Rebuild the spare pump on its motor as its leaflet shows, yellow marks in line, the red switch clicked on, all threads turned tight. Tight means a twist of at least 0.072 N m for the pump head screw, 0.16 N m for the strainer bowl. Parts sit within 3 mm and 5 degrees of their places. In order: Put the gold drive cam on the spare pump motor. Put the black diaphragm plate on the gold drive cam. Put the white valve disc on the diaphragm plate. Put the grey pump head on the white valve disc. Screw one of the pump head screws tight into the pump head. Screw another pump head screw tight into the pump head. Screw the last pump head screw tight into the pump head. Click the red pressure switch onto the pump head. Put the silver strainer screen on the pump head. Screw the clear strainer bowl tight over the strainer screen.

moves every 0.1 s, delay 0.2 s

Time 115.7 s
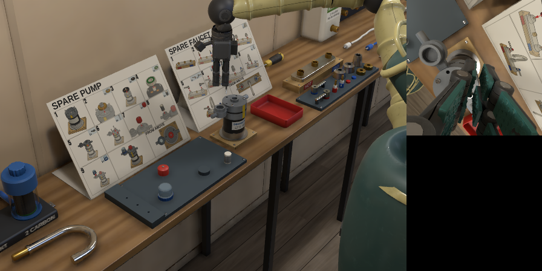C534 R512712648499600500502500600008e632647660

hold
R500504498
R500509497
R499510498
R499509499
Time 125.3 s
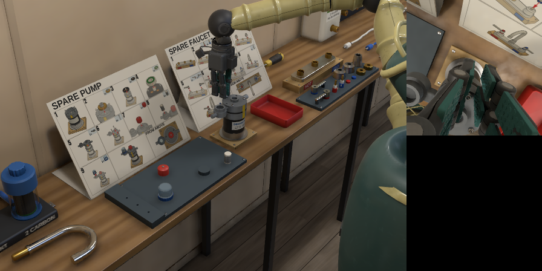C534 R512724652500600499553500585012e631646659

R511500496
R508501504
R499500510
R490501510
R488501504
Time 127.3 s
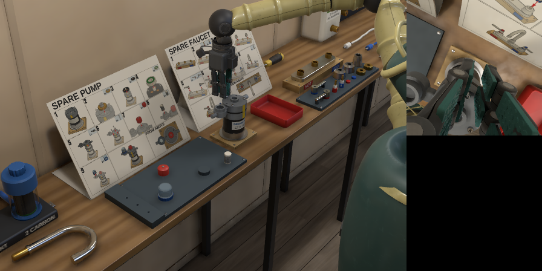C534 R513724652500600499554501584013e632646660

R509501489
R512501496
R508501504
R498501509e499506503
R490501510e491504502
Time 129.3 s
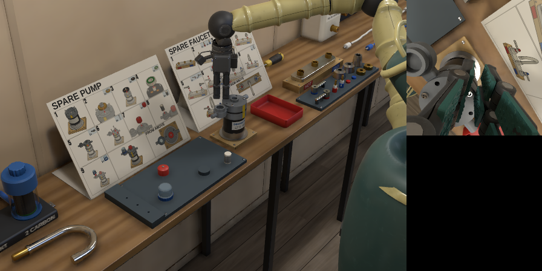C534 R513724648500600500497500600012e632650662

R500501498500494500500
R500501499
hold
R500501500500501500488
hold
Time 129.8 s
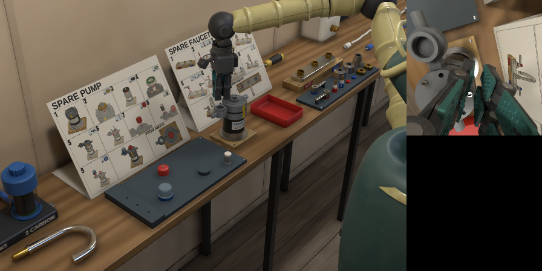C534 R513724647500600500474500597012e632653664

hold
R499501500
hold
hold
R499501501500509501500
R499502503500519501500
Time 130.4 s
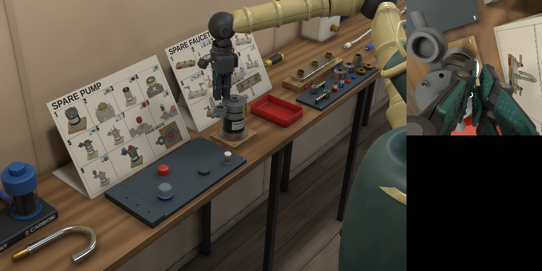C534 R513724647501600500474500597007e631653664

R499502504500527500500
R500502505500532500500e499492494
R500502505500534500500e501492495
R501502505500533500500e501491494
R502502505501534500500e501489493
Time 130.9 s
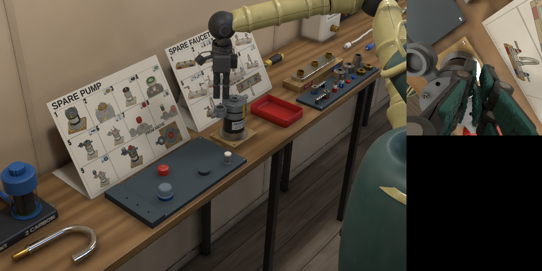C534 R513724649500600500511500599008e632650662

R502502504501533500500e502490493
R502502504500528500500
R502502502500521500500
R501502501500512500500
hold
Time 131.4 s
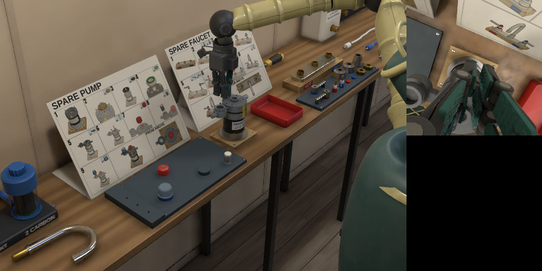C534 R514724651500600500563500578008e632645659

R500502500
hold
R500502500501501500510
R500501500501501500508
hold
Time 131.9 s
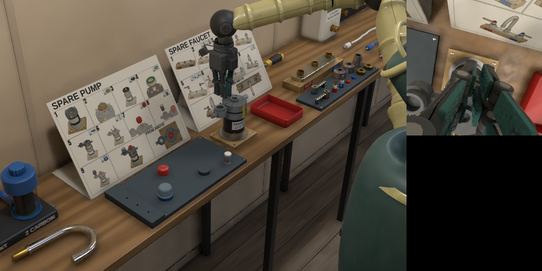C534 R514724652500600500571500571008e632644658

R500501500
R500500500
hold
hold
R499500499500493500500
R498500498500485500500e499507505
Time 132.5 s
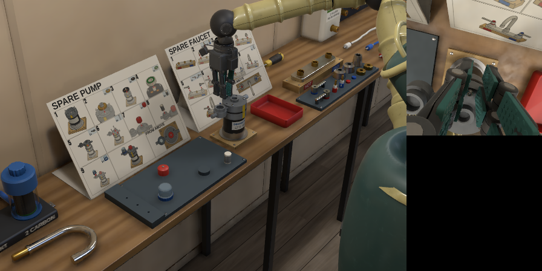C534 R514724652500600500571500571016e632643657

R498500497500482500500
R498500497500481500500
R498500496500476500500e499509506
R498500495500469500500e499512508
R499500494500462500500e499513509
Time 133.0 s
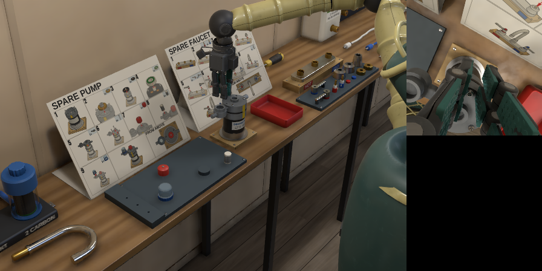C534 R513724651500600500551500586016e632646659

R499500493500459500500e500512509
R499501493500465500500e500511507
R500501495500474500500e500509505
R501501497500486500500
R500501499500495500500
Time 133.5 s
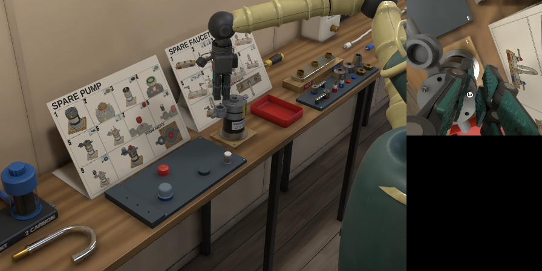C534 R513724648500600500483500599016e632652664

hold
hold
R500501500500501500484
hold
hold
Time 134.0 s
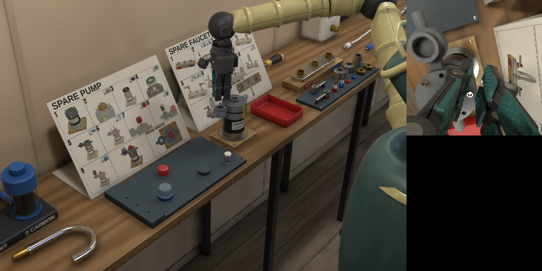C534 R513724647500600500474500597016e632653664

hold
hold
hold
R499501501500509500500
R499501502500519500500
R499501504500526501500
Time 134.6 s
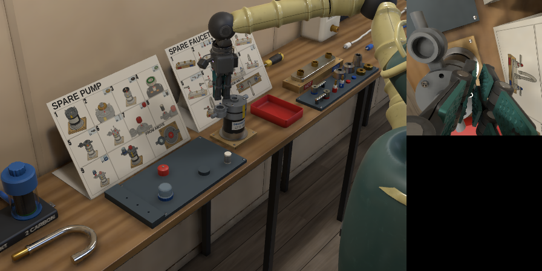C534 R513724647500600500476500597007e632653664

R500501504501531500500e501493496
R501502505501533500500
R501502505500533500500
R502502504500534500500
R503502504501532500500e502490493
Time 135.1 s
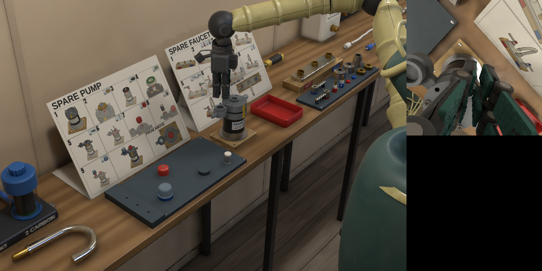C534 R513724650500600500529500596008e632649662

R503502503501527500500e502493495
R502502502500521500500
R501502501500512500500
hold
hold
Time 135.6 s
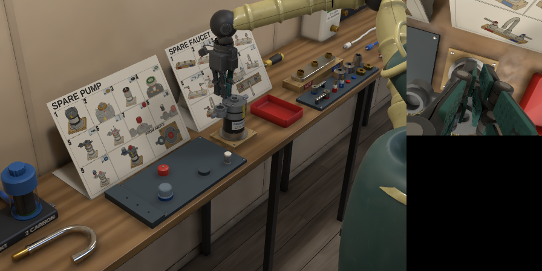C534 R514724652500600500570500571007e632644658

R500502500500500500510
R500501500500500500509
hold
R500501500500500500497
R500501499501500500492
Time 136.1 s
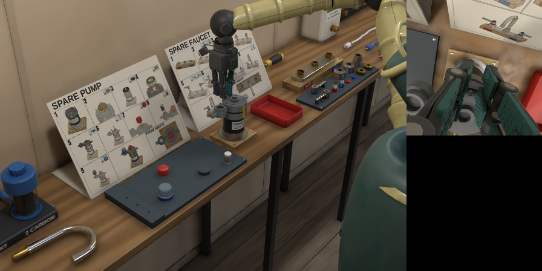C534 R514724652500600500571500570016e632644658

hold
R500501499500500500507
hold
hold
hold
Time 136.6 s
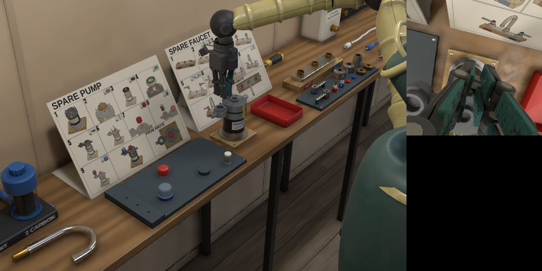C534 R514724652500600500571500570016e632644658

hold
R500501500
R500500500
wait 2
R497489496500499500530
R492479490
R483482476e484489490
R475493464e473489488
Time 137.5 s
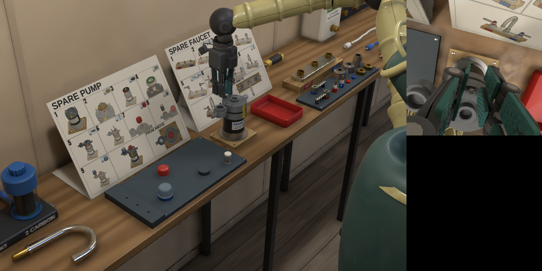C534 R513721651500600499571500571030e632643657

R471501460500499500500e467489485
R470503459e466490483
R471503459500499501500e466492483
R471505459500499501500e465493483
R472511461500499500500e465496484
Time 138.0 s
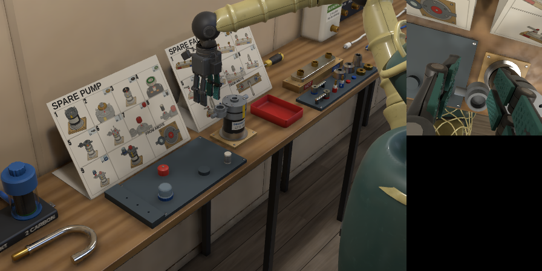C534 R500719632501600500570500571046e618637650

R473519463500499500500e464500485
R474523465e465502486
R474525465499499501500e465503486
R475525465e465505484
R475525465500499501500e465506483
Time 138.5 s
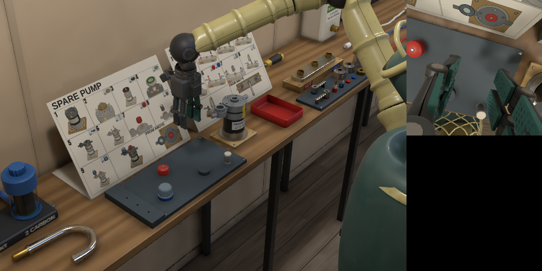C534 R485728611501600501569499572046e598635640

R474525465500499501500e464508483
R475524466e465509483
R480520472
R486515480500499501500
R492507490
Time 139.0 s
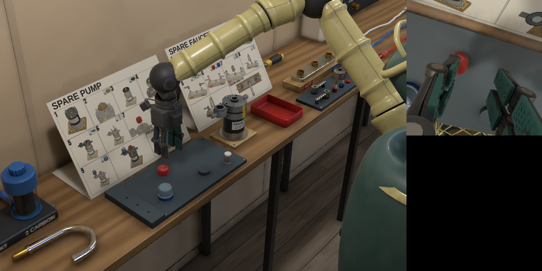C534 R471741592501600500568499573046e578638631

R498502497
hold
hold
R500508500
R499517500
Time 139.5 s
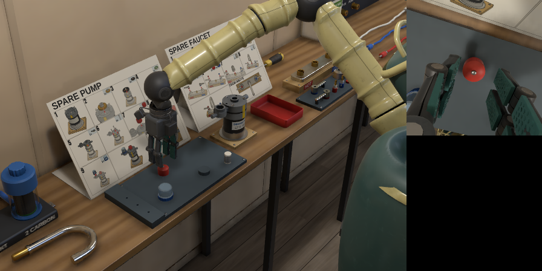C534 R468744589500600500567500574046e573640627

R499519500
R500517499e494508503
R501515499
R500514500
R499508500
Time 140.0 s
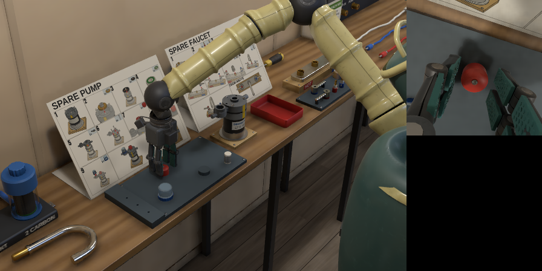C534 R468753588500600500567500574046e570642628

hold
hold
hold
R500500500500500500460
R501500500500500500460
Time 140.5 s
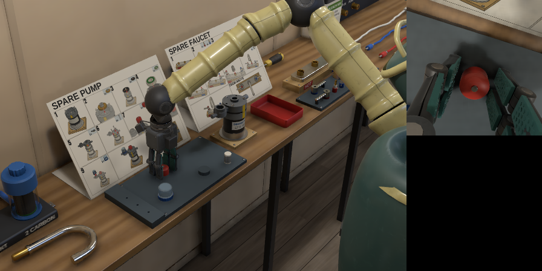C534 R468755589500600500567500574046e569644628

R501500500500500500460
R500500500500500500468
hold
hold
R501486500
R504473503e513491502
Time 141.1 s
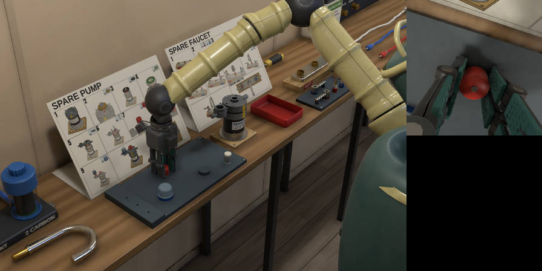C534 R468756589500600500567500574031e569644628

R513465512e524488510
R523468521e532487515
R528469528e538487518
R531470530e540490518
R532470530e541491518
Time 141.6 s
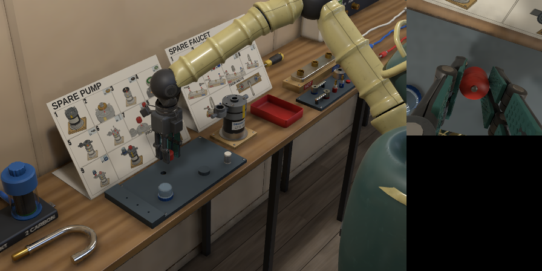C534 R474743594499600500567500574031e579639632

R531470530e541493517
R531471530e541494515
R532472531e541496515
R533475532e541499515
R534481533e541502515
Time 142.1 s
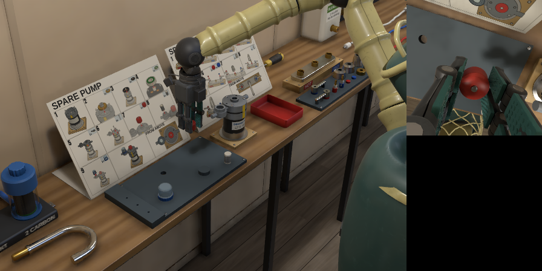C534 R490726610499600500567501574031e602634641

R536488535e542506517
R537494536e542509518
R538497537e542511517
R537499536e540513515
R530499529e532512512
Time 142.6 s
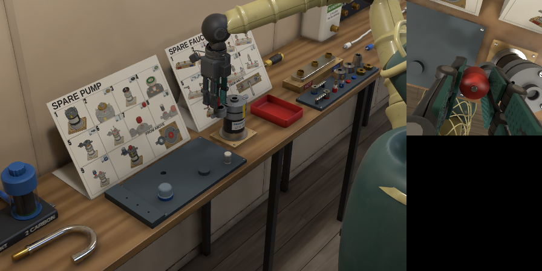C534 R509717629499600500567501574031e626636651

R522499521e523510508
R511500511
R504500503
hold
hold
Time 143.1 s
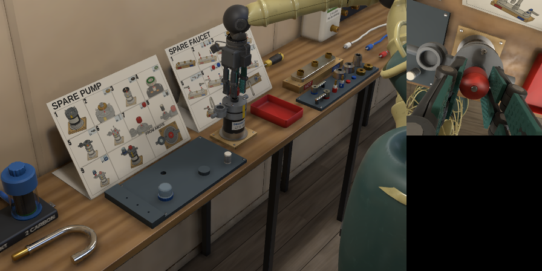C534 R523717642499600500567501574031e642642657

R500504500
R500508501
R500509501
R500508500
R500507499
